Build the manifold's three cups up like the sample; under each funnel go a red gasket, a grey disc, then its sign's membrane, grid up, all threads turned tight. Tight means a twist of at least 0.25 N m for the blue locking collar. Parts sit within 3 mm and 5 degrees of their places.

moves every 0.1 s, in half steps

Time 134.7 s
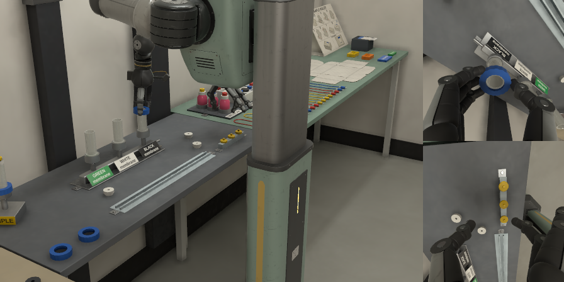C522 R510665751502600498583497445066t500457645i523603629m500541646r477602629e571558768 L434654722492600500502500400051t500538644i523477646m500469647r477478646e423551658

L499504496500500492500
L501504496502500490500
L503506497502500490500
L503506497500500492500
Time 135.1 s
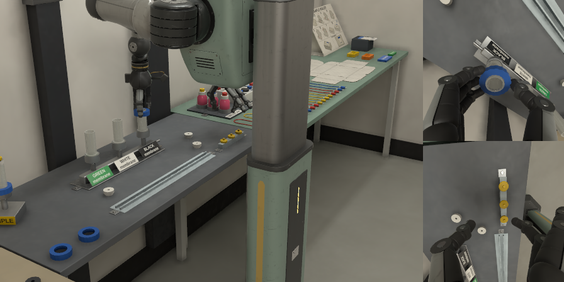C522 R509665751502600498583497445066t500457645i523603629m500541646r477602629e571558768 L435655722499600500502500400051t500538644i523477646m500469647r477478646e420553656

hold
hold
hold
L500506497
L501518496
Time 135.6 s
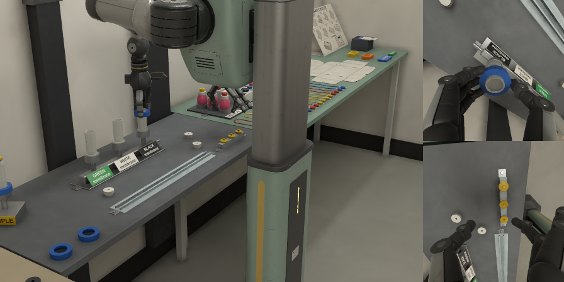C522 R510665751502600498583498445066t500457645i523603629m500541646r477602629e571558768 L435656722500600500502500400051t500538644i523477646m500469647r477478646e420554656

L501530496
L500536497
L503540497
L503540497
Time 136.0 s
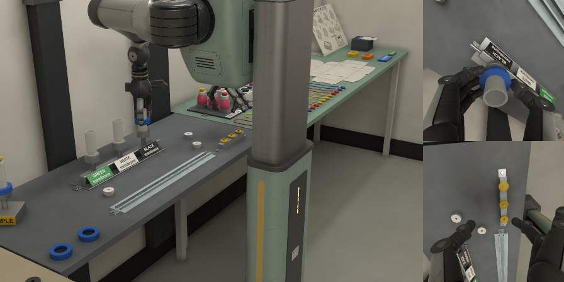C522 R509665751502600498583497445066t500457645i523603629m500541646r477602629e571558768 L435664722500600500502500400051t500538644i523477646m500469647r477478646e421559657

L501534496i500508499r500508498
L500526497
L500516497
L500508497500504500500
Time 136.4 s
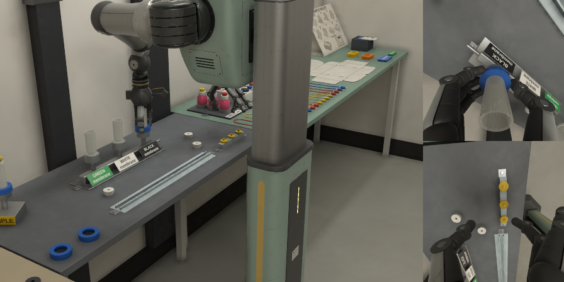C522 R509665751502600498583497445066t500457645i523603629m500541646r477602629e571558768 L435671722500600500502500400051t500538645i523477646m500469647r477477646e423564657

L501502496500526500500e508492506
L501502496500550500500
L503502494500576500500e504500504
L503502494499594501500e504506501
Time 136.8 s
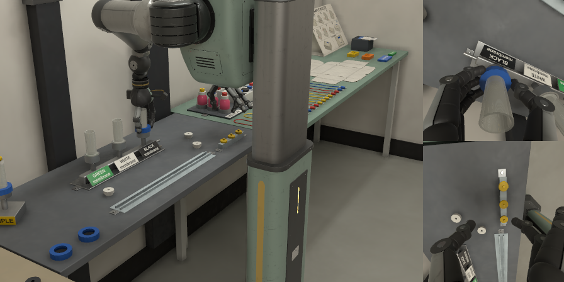C522 R510665751502600498583498445066t500457645i523603629m500541646r477602629e570558768 L435671722500600501467501405051t500538645i523477646m500469647r477478646e423562658

L503502494499600501500e506506506
L503500494499604501500e504508504
L503502494499602501500e506504503
L502502493499602501500e506498503
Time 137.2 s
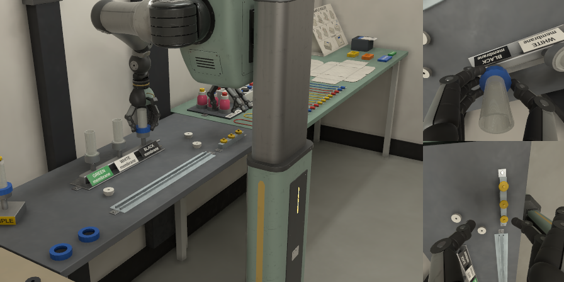C522 R509665751502600498583498445066t500457645i523603629m500541646r477602629e571558768 L436671722500600501411501454051t500538645i523478646m500469647r477478646e423562658

L502502493499602501500e506498503
L502502493499604501500e506498503
L499500493499604501500e504502504
L499500493499602501500e503508503
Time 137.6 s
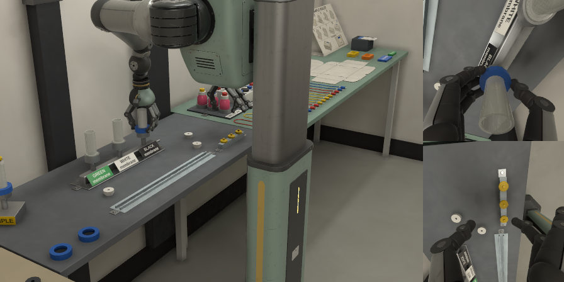C522 R510665751502600498583498445066t500457645i523603629m500541646r477602629e571558768 L436671721501600500402501520051t500538645i523478646m500470647r477478646e423561658

L499502493500602503500e501508504
L497502494500602503500e504502504
L497500494501602501500e501500504
Re499502501 L499500496500602500500e503502503
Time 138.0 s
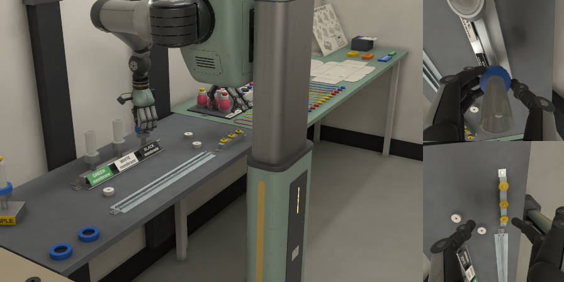C522 R510665751502600498583497445066t500457645i523603629m500541646r477602629e570558768 L435671721500600500452500588051t500538645i523478646m500470647r477478646e422561657

L497502497499602501500e506506503
L497500497501602501500e500504503
L497500497501602501500e501498501
L497498497501602501500e501500504
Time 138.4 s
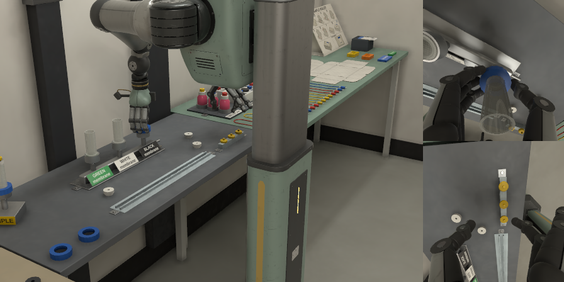C522 R510665751502600498583498445066t500457645i523603629m500541646r477602629e571559768 L435671720500600500527500596051t500538645i523478646m500470647r477478646e422561657

L499498499501600501500e500504500
L499496499500602500500e503502503
L499494499500600500500e501506504
L500496500500600500500e504506504
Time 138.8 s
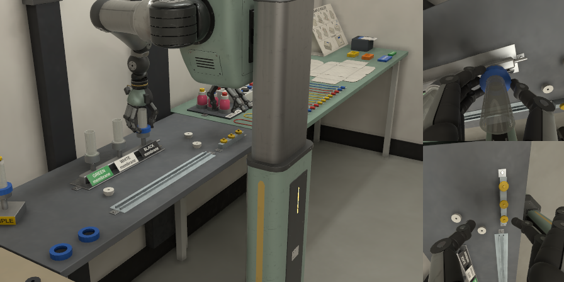C522 R509665751502600498583497445066t500457645i523603629m500541646r477602629e571559768 L434671721500600500586500551051t500539645i523478646m500470647r477478646e422562657

L500494500500600500500
L500492500501600501500
L501492499501584501500
L501490499500564500500
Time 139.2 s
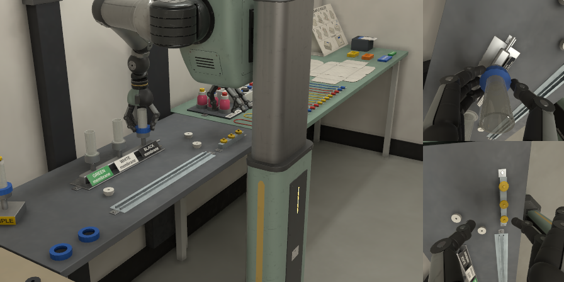C522 R509665751502600498583497445066t500457645i523603629m500541646r477602629e571558768 L434671721500600500598500482051t500538645i523477647m500469647r477478646e424557659

L501490499500536500500
hold
hold
L504494496t500484497i500506498m500515496r500506498
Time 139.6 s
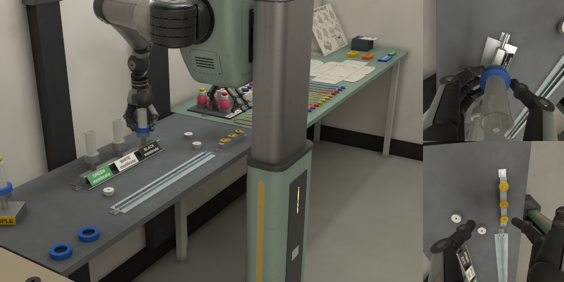C522 R509665751502600498583497445066t500457645i523603629m500541646r477602629e571558768 L434671721500600500594500466051t500538645i523477647m500469647r477478646e425556659

L506498494500498500500t500494499i500502499m500505499r500502499
Lt500501500i500499500m500499500r500499500
hold
Lt500501500
Lt500501500i500499500m500501500r500500499
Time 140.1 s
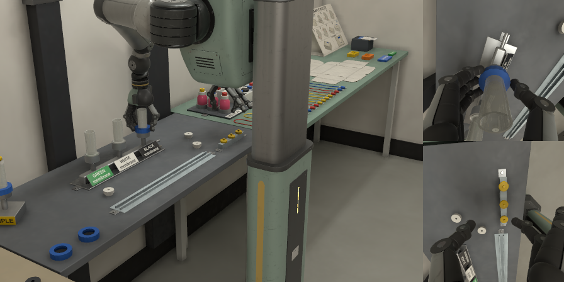C522 R509665751502600498583497445066t500457645i523603629m500541646r477602629e571558768 L435671721499600500594501467055t500539645i523475647m500466647r477475646e425556660

Lt500504500i500498500m500498500r500498500
L504498496501496499500t500507500i500491499m500493499r500491500
L501498496501476499500t500508500i500484499m500491499r500483500
L500500497500452500500t500505500i500483499r500481500
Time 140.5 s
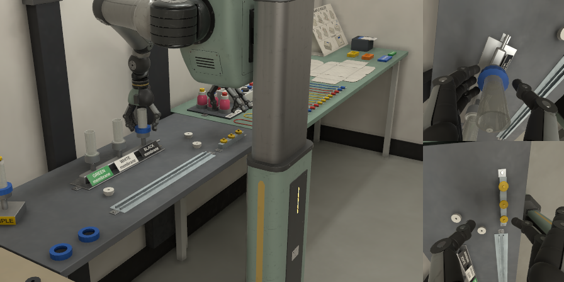C522 R510665751502600498583498445066t500457645i523603629m500541646r477602629e571558768 L435671721500600500598500480068t500545645i523464646m500460647r477464646e424557659

L500500497500426500500t500502500i500490500m500497500r500489500
L501500496500404500500t500499500i500497500m500501500r500498500
L499500496500394500500t500498500m500501500
L501500496501390499500t500497500
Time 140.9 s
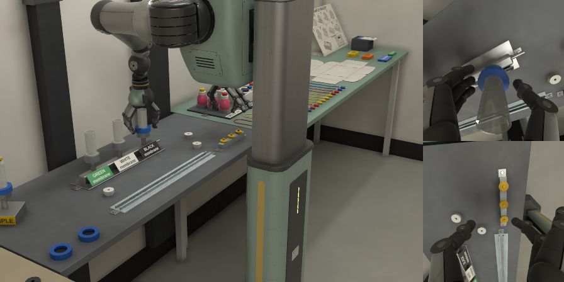C522 R509665751502600498583497445066t500457645i523603629m500541646r477602629e571558768 L435671721500600500587500550069t500546645i523458646m500459647r477458646e423563657

L501498496501392499500t500497500
L501498496500394500500
L501498496500392500500
L500498497500394500500
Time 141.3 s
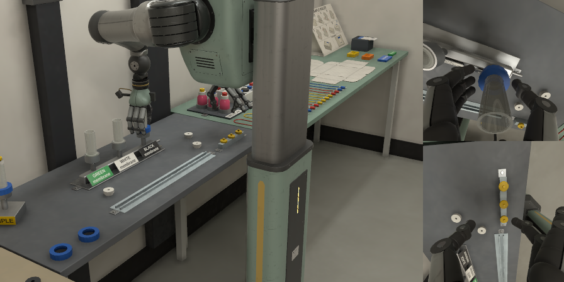C522 R510665751502600498583497445066t500457645i523603629m500541646r477602629e571558768 L435671721501600500522500597067t500543645i523458646m500459647r477458646e421570655

L500500497500394500500
L503500497500392500500
L501498496501392501500e504520499
L501498496501392501500e503510500
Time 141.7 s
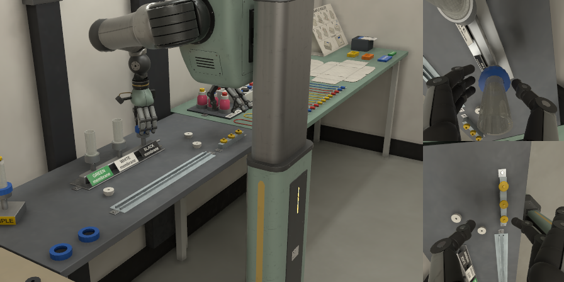C522 R509665751502600498583497445066t500457645i523603629m500541646r477602629e571558768 L435671721500600500444500583067t500543645i523458646m500459647r477458646e421576654

L500498497501392499500e503502503
L500498497501394499500e504504504
L500498497500394500500e506500503
L501498496500394500500e506498506
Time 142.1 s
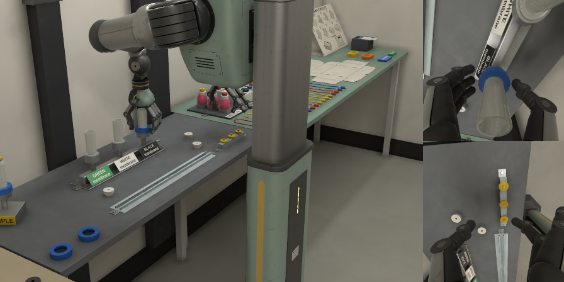C522 R509665751502600498583497445066t500457645i523603629m500541646r477602629e571559768 L435671721500600500401500516067t500543645i523458646m500459647r477458646e421576653

L501496499501392501500e506502503
L501498499501392501500e506500503
L501498496501392499500e503494506
L501498496501392499500
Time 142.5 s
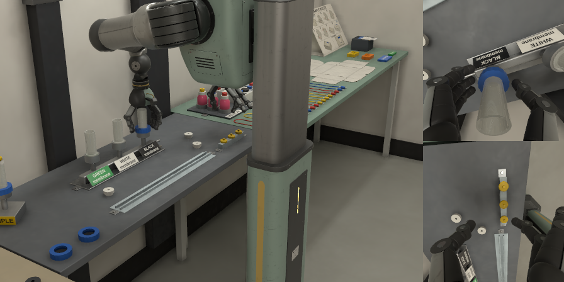C522 R510665751502600498583497445066t500457645i523603629m500541646r477602629e571559768 L435671721500600500421500438067t500543645i523458646m500459647r477458646e421576654

L500498497501392499500e504504504
L499500496500392500500e506500503
L500496497500392500500e506496506
L503498497501396499500e503498503
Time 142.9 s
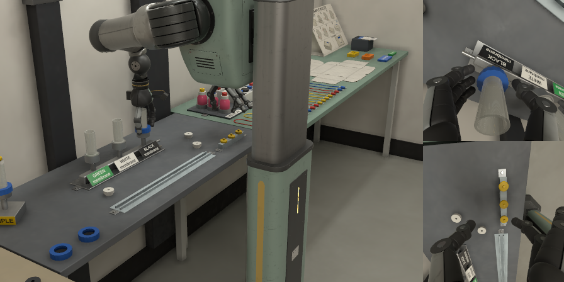C522 R509665751502600498583497445066t500457645i523603629m500541646r477602629e571559768 L435671721500600500492500400067t500543645i523458646m500459647r477458646e421576654

L500498497501412501500e503500500
L500498497500432500500
L501498496500464500500
L501498496500488500500
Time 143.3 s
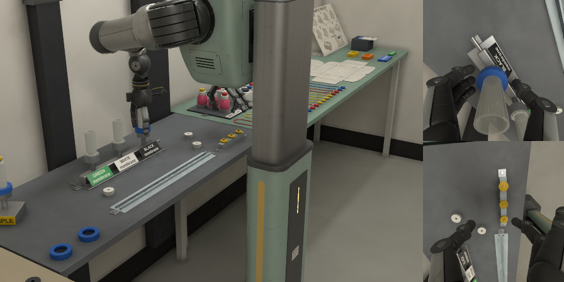C522 R509665751502600498583497445066t500457645i523603629m500541646r477602629e571559768 L435671721500600500532500405067t500543645i523458646m500459647r477458646e421577653

hold
hold
L500498497501502501500t500498500i500502500m500502500r500502500
L500498497501504501500t500495500i500505500m500505500r500505500
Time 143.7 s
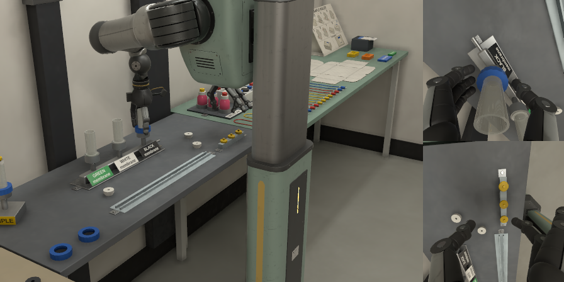C522 R509665751502600498583497445066t500457645i523603629m500541646r477602629e571559768 L435671721500600500532500405066t500543645i523459646m500459647r477459646e421577653

Lt500491500i500509500m500509500r500509500
L501498496t500489500i500511500m500511500r500511500
Lt500495500i500503500m500503500r500502500
L501498496500504500500t500497499r500499500
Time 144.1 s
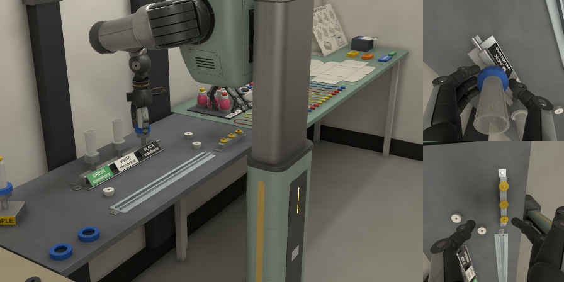C522 R509665751502600498583497445066t500457645i523603629m500541646r477602629e571559768 L435671721500600500531500405055t500536645i523467646m500463647r477467647e421577653

L501498496500526500500t500490497i500502499m500507498r500502499
L500498497500552500500t500482496i500507499m500512498r500508499
L500498497500576500500t500483496m500513498
L499496499500594500500t500480495i500510498m500518497r500510498e503470511
